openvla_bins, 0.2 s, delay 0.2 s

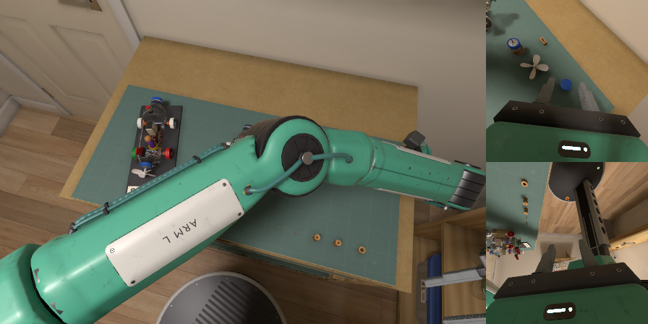R 312 216 420, -66 44 60, 26 89 -37, 46. L 320 -24 680, -36 -32 88, 86 -48 18, 48. Base. Camera 700, -3 -38 -93

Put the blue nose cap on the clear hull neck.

128 128 128 128 128 128 107 128 128 128 128 128 128 111 128 128 128
